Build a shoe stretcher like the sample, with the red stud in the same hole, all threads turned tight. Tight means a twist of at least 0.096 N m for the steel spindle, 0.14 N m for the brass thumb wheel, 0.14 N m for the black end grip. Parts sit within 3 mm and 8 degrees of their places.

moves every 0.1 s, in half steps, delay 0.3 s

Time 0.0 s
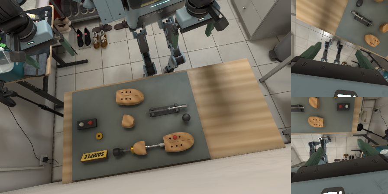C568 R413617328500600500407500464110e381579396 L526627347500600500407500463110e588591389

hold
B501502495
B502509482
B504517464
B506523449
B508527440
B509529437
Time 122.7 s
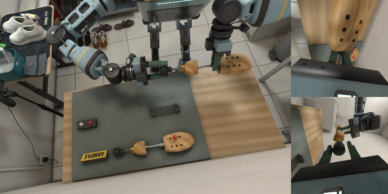C568 R506654334600499504497412547048e389651377 L552658337503591458505458409015e627606370

R502498501391500494500e509530505
R500500500394500493500
R500500500393500495500
R500500500391500494500e511532505
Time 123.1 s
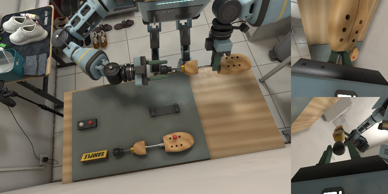C568 R506654334600500504496475597048e390659379 L552658337503591458505458409015e627606370

R500498500391500494500
R500500500393500495500
R500500500393500495500
R500500500400502494500e516532508
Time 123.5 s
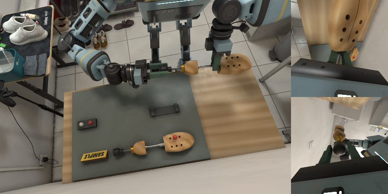C568 R506654334600499504497554584048e393666380 L552658337503591458505458409015e627606370

R500500500437500495500
R502500501479500498500
R500500500
hold
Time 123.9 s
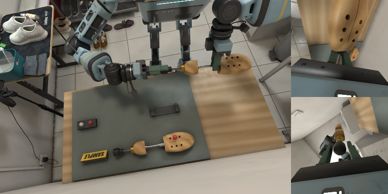C568 R506654334600499504499596528048e396674382 L552658336503591458505458409015e627606370

hold
hold
R500500500500500500460
R500500500500500500460
R500500500500500500460
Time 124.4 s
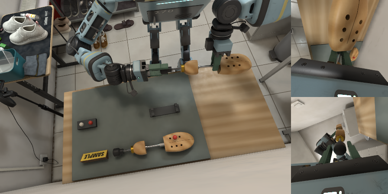C568 R506654334600499504501599510048e397675382 L552658337503591458505458409015e627606370

R502498501500500500466
hold
hold
R499500502526500502500
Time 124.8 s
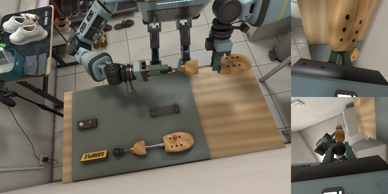C568 R506654334600499504501599510033e397675382 L552658336502591458505458409015e627606370

R499500502570500504500
R502500501597498504500
R502500501606498504500e483460489
R501500503609498506500
R501498503607498505500
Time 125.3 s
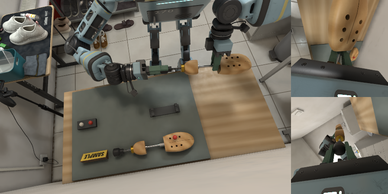C568 R506654334600499504500594534033e395673382 L552658337502591458505458409015e627606370

R501500503607498505500
R501500503609496506500
R501500503609496506500
R500500504607496505500e494462490
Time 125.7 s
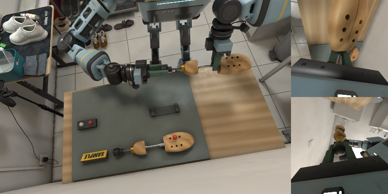C568 R506654334600499503498540592033e392664380 L552658337502591458505458409015e627606370

R500500504607496505500
R500498504608496504500
R501498503608496504500
R501498503608496504500
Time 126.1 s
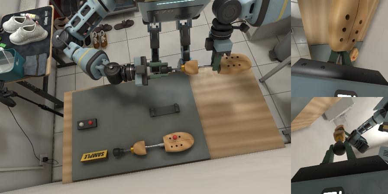C568 R506654334600499502498459591033e390657379 L552658337503591458505458409015e627606370

R501498503606496503500e502468487
R501498503608496504500
R501498503608498504500
R501498503608500504500
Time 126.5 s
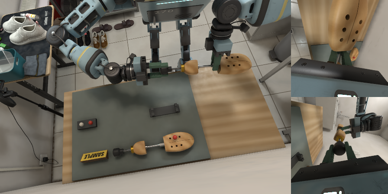C568 R506654334600500503500405532033e389650377 L552658337503591458504458409015e627606370

R499500502608500504500
R499500502608498504500
R500500500607498505500e505468491
R500498500607500505500
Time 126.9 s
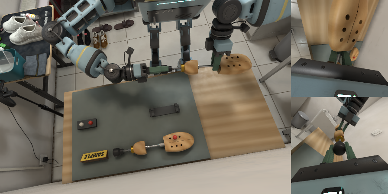C568 R506654334600500504502412452033e389643376 L552658337502591458504458409015e627606370

R499500502609500506500
R499500502609498506500e507462490
R500500500607498505500
R499500502606498507500
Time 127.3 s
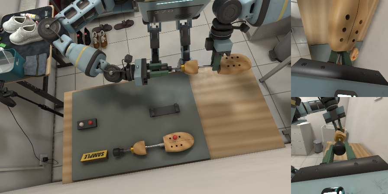C568 R506654334600499504503475403033e389637374 L552658337502591458504458409015e627606370

R499500502606498507500
R499500502607498505500
R499500502609498506500e513462491 Le500498500
R499500502609498506500
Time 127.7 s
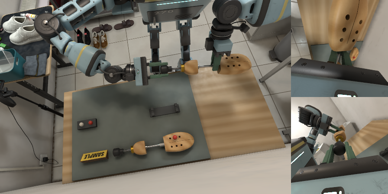C568 R506654334600499504504546411033e391630372 L552658337502591458505458409015e627606370

R499500502583498504500
R499502502539498502500
hold
hold
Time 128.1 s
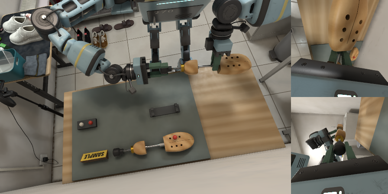C568 R506653334600499504502599484033e393622371 L552658337502591458504458409015e627606370

R499500502497500501515
hold
hold
hold
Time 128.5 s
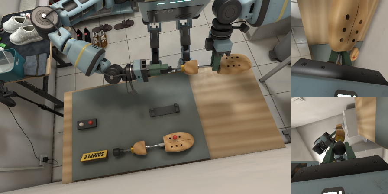C568 R507654334600499504501600502033e394621370 L552658337502591458504458409015e627606370

R500500500491498500500
R500500500454498497500e492526503
R500500500415500495500
R500500500395502494500
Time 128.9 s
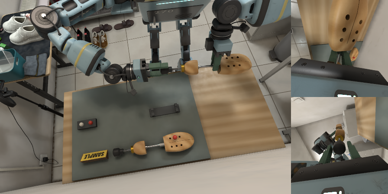C568 R506654334600499504501600501048e394621371 L552658336503591458505458409015e627606370

R500500500391500494500
R500500500393500495500
R500500500393500495500
R500500500393500495500e495528506
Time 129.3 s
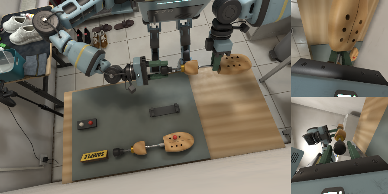C568 R506654334600499504503586449048e391628372 L552658336503591458505458409015e627606370

R500500500394500493500
R500498500394500493500
R500500500391502494500
R499500502393502495500e495526509
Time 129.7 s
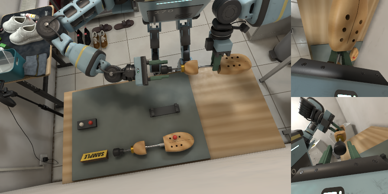C568 R506654334600500504504520402048e390635373 L552658337503591458505458409015e627606370

R501500503394500493500
R502498501393500495500
R500500500391500494500
R500500500391500494500e503526504
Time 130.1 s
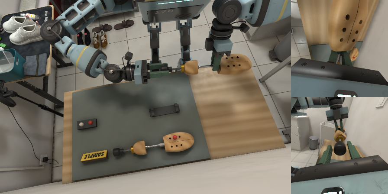C568 R506654334600500504503442418048e389642375 L552658336503591458505458409015e627606370

R500500500394500493500
R502498501394500493500
R500500500393500495500
R500500500393502495500
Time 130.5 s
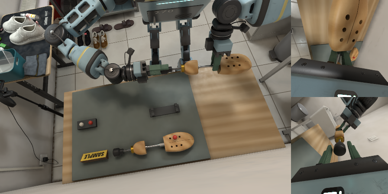C568 R506654334600499504500401487048e389648376 L552658336503591458505458409015e627606370

R500500500394502493500e505530507
R499500502391500494500
R500500500393500495500
R502500501393500495500
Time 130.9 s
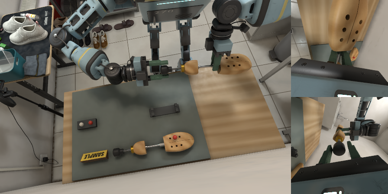C568 R506654334600500504497423564048e390655378 L552658336503591458505458409015e627606370

R500500500393500495500e511532505
R500498500394500493500
R500498500394500493500
R500500500393500495500e514534507
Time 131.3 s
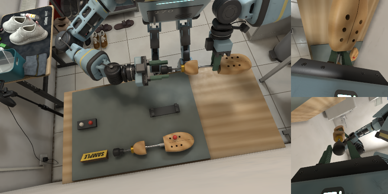C568 R506654334600500504496484599048e392663380 L552658336503591458505458409015e627606370

R500500500391500494500
R502500501393500495500
R500500500402502495500e517532506
R500498500439500496500
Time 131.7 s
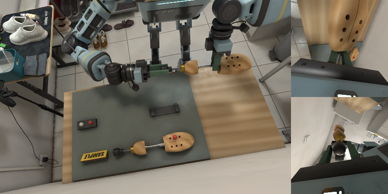C568 R506654334600499504497570572048e395670381 L552658336503591458505458409015e627606370

R500498500478500500500
R500500500
R499500502500500500500
hold
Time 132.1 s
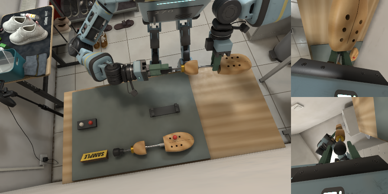C568 R506654334600499504500599513048e398677382 L552658337503591458505458409015e627606370

hold
R500500500500500500496
hold
R500500500500500500496
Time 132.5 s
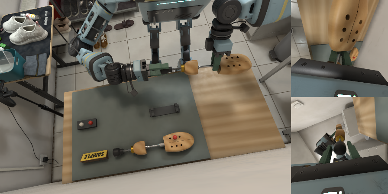C568 R506654334600499504500599511048e398677382 L552658336503591458505458409015e627606370

hold
R500500500501500498496
hold
R500500500500500500496
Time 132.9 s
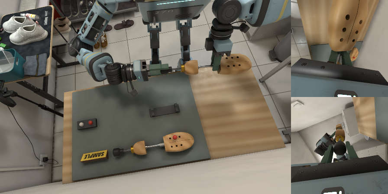C568 R506654334600499504500599511040e398677382 L552658336503591458505458409015e627606370

hold
R500500500500500500496
hold
R500500500508500502500
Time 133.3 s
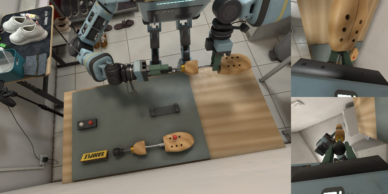C568 R506654334600499504501599511034e398677382 L552658336502591458505458409015e627606370

R501500503546500503500
R501500503585500505500
R501500503605498506500e479460492
R499500502607498505500
R499500502606498507500
